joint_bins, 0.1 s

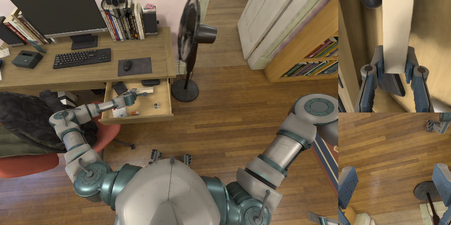R joints 117 24 56 131 60 97 18, 43 -519 376, 0 0 -100, 0 100 0, 96. L joints 75 57 -95 102 22 -55 -5, 616 340 69, 70 16 -69, -68 -15 -72, 24. Torso joints 246. Base. Camera 131 8 878, 39 5 -92, 14 -99 0

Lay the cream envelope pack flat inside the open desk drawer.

128 128 128 128 128 128 128 255 126 128 128 128 125 128 130 91 128 128 128 128
